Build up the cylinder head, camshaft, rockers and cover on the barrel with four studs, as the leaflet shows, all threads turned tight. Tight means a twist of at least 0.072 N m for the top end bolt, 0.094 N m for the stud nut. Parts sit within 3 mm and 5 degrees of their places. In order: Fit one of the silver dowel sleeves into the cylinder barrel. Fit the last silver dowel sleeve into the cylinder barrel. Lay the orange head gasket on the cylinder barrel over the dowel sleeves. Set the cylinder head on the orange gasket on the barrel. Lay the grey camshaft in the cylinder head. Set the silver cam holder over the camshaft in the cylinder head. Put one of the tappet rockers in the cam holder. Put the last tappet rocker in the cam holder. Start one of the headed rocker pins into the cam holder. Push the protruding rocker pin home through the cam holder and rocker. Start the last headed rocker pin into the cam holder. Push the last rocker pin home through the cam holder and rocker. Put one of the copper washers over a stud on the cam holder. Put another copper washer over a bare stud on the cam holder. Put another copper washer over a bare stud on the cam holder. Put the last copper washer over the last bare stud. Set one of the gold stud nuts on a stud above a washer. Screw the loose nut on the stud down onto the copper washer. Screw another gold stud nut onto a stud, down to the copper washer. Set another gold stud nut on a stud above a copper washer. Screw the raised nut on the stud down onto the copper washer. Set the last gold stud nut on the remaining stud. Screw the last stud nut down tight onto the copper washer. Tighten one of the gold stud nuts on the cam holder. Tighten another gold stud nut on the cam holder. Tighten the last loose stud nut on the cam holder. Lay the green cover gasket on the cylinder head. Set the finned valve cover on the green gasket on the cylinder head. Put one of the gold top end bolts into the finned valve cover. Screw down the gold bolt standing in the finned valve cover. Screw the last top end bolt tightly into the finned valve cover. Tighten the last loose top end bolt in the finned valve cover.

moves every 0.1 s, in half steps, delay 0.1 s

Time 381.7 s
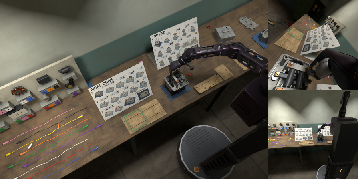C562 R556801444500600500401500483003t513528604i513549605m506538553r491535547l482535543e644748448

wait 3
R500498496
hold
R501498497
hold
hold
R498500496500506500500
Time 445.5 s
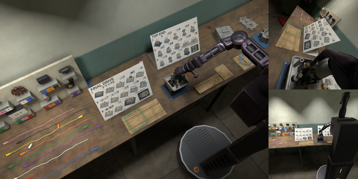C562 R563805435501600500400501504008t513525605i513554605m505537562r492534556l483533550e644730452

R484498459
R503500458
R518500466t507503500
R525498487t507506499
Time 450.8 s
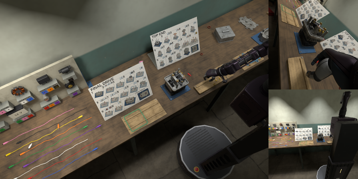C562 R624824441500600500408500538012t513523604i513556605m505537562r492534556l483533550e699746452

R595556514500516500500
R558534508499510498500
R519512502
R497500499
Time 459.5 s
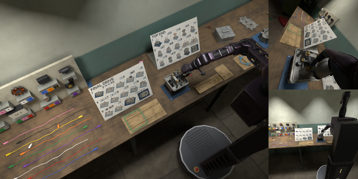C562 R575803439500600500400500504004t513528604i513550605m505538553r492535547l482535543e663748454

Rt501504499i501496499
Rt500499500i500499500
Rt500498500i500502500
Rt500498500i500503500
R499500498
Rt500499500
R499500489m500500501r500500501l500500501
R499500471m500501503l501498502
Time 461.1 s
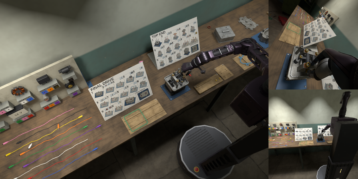C562 R575803442501600500400501504008t513525604i513554605m505537561r492534554l482533547e663748454

R494498458
R511500461e507502501
R521500476t507505500
R527498500
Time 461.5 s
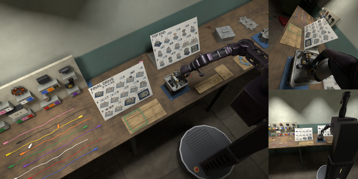C562 R574803436501600500400501504010t510522605i513553605m505536562r492534555l482533550e661749453

R520500521t501501500
R506500538
R491500539
R476502523
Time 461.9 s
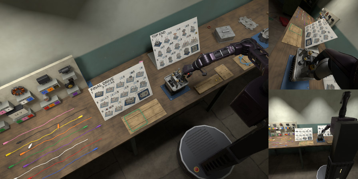C562 R577803439500600500400500504010t513525605i513558606m505536562r492534555l482533550e665748454

R470500495t499500500
R476498467
R493498456
R511500461t504502500
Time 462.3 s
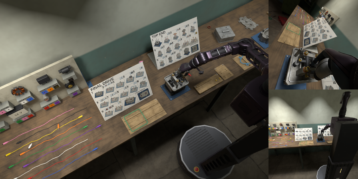C562 R573803440501600500400501504009t509523605i513553606m505536562r492534555l482533550e660748453

R521500476t508505500
R527500500t504504499
R520500521
R507500537t499500500
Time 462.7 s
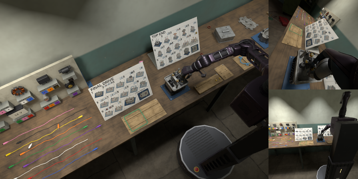C562 R577803436500600500400500504008t513525605i513553606m505536562r492534555l482533550e663749454

R491500539e496484505
R475500526
R470500495
R476498467
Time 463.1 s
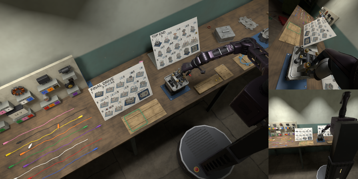C562 R575804442501600500400501504008t512525605i513554606m505536562r492534555l482533550e663747454

R493498456
R511498461t504502500
R523498475t508506500
R527500500t504504499
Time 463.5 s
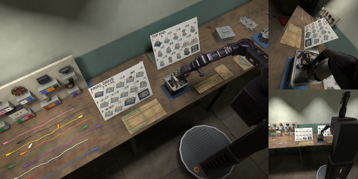C562 R574804436501600500400501504011t510522605i513553606m505536562r492534555l482533550e660749453

R520502521
R506502538t499500500
R489500539t499499500
R477502525
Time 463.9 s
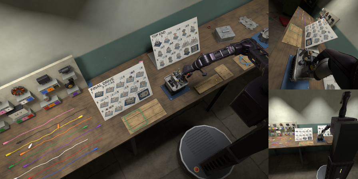C562 R577803439500600500400500504009t513526604i513558606m505536562r492534555l482533550e665748454

R470500495
R476498467
R493498456
R513498460e507502501
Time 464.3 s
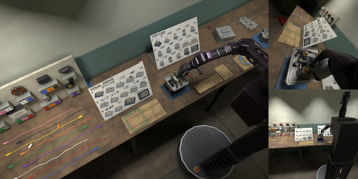C562 R573804440501600500400501504010t509523604i513553606m505536562r492534555l482533550e660748453

R523498475t508506500
R527500500
R520502521t501501500
R507500539
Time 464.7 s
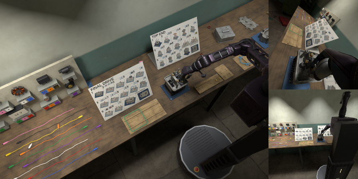C562 R577804435500600500400500504007t513525605i513553606m505536562r492534555l482533550e663748454

R489500539
R476502523
R470500495
R477498469
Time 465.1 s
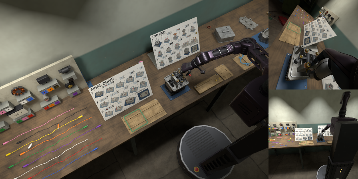C562 R575804442501600500400501504008t513525605i513554606m505536562r492534555l482533550e663747454

R493498456
R512498458
R521498476t507506500
R527500500
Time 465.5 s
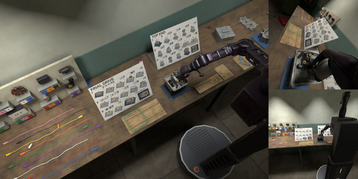C562 R574804436501600500400501504011t511522605i513553606m505536562r492534555l482533550e660749453

R520500521t501501500e524488508
R506500538e513484507
R491500539t499499500e495488503
R476502523
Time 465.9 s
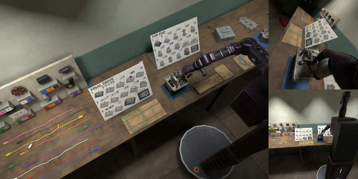C562 R577804439500600500400500504009t513525605i513558606m505536562r492534555l482533550e664747454

R470500495
R476498467
R493498456
R511500461t504502500
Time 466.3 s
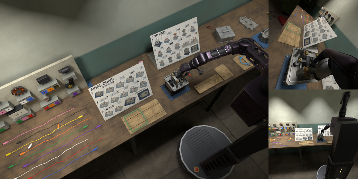C562 R573804440501600500400501504010t509523605i513553606m505536562r492534555l482533550e660747454

R521500476t508506499
R527500500
R521500523t501501500
R507500537t499500500
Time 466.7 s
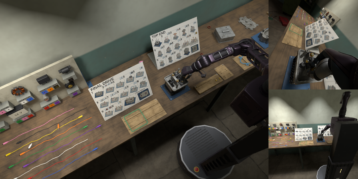C562 R577804436501600500400501504007t514525604i513553606m505536562r492534555l482533550e663749454

R491500539
R476500523t499500500
R470498495
R476498467
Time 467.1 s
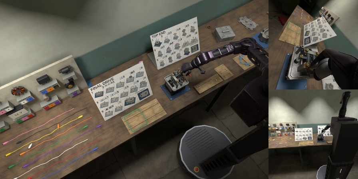C562 R575804442501600500400501504007t513525604i513554606m505536562r492534555l482533550e663747454

R494500458e489504497
R511500461t504502500e507502501
R521498476t508505500
R527500500
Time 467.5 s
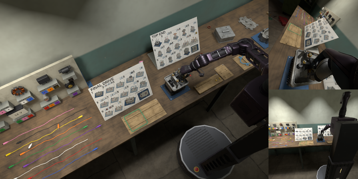C562 R574804436500600500400500504011t510522605i513553606m505536562r492534555l482533550e660748453

R520500521t501501500
R506500538t499500500
R491500539
R476502523
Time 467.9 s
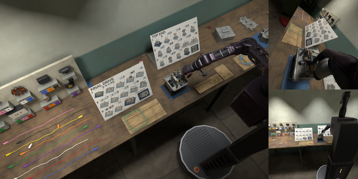C562 R577804439500600500400500504010t514525605i513558606m505536562r492534555l482533550e664747454

R473500505
R483498497
hold
hold
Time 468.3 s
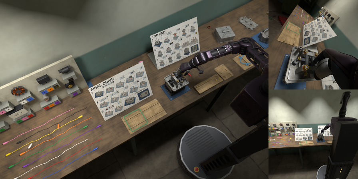C562 R573804442501600500400501504008t513525605i513553606m505536562r492534555l482533550e661747454

R501500497
R497500486
R493500468
R497500459
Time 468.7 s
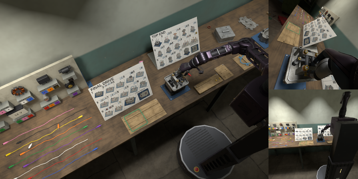C562 R573804441501600500400501504008t513525605i513553606m505536562r492534555l482533550e660747454

R511500461
R520498474t508505500
R526498498t504504499
R521500523t501501500
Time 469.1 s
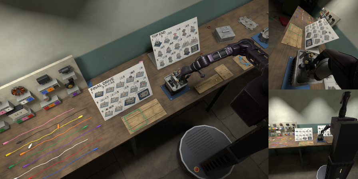C562 R575804435501600500400501504009t512524605i513553606m505536562r492534555l482533550e662749454

R507500539e513484507
R489500539e496482505
R476502523t499500500
R472500494
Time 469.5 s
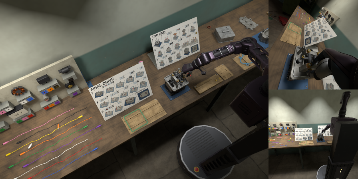C562 R577804441501600500400501504009t513525605i513555606m505536562r492534555l482533550e664746455

R476498467
R492498457
R511500461
R521500476t508506499
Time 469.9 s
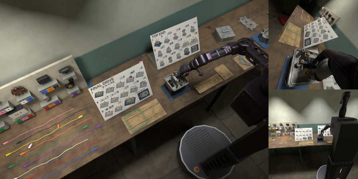C562 R573804438501600500400501504012t506520605i513553606m505536562r492534555l482533550e660747454

R527500500
R521500523t501501500
R507500537
R491500539
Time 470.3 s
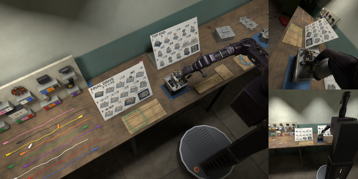C562 R577804437500600500400500504008t514526604i513555606m505536562r492534555l482533550e664748454

R476500523t499500500
R470500495
R476500467
R493498456
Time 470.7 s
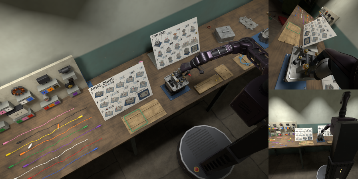C562 R574805442501600500400501504007t513525605i513553606m505536562r492534555l482533550e661747454

R511498461t504502500e507502501
R521498476t508505500e518498504
R527500500t504504499
R521500523t501501500
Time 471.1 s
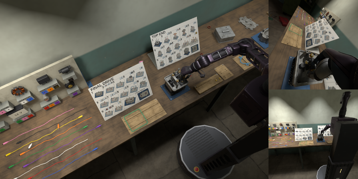C562 R575804435500600500400500504009t512524605i513553606m505536562r492534555l482533550e661748454

R506500538
R489500539
R476502523t499500500
R470500495
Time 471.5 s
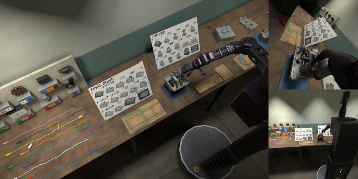C562 R577805441501600500400501504008t513525605i513555606m505536562r492534555l482533550e664746455

R476498467
R493498456
R513500460i500501500
R523498475t508505500
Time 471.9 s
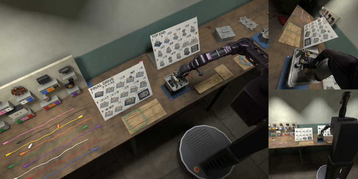C562 R573805438501600500400501504012t506520605i513553605m505536562r492534555l483533550e660747453

R527498500
R520500521t501501500
R506502538e510484506
R489502539
